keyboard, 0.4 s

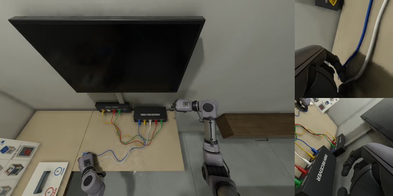R 188 612 326, -27 91 31, -95 -30 8, 10, tips 16 29 108, 22 64 109, 5 43 74, -11 40 66, -27 38 60. L -429 805 37, -67 74 1, 20 20 -96, 0, tips 15 -39 108, 22 -55 110, 5 -44 66, -12 -41 59, -27 -38 54. Base. Head 0 55. Camera 809, 0 82 57, 100 0 0

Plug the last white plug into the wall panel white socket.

L> d7 r39 w20 k1 e10 l2 thumb -1 6 4 index 0 -4 4 middle 0 -1 -4 ring 0 -1 -2 little 0 0 -1
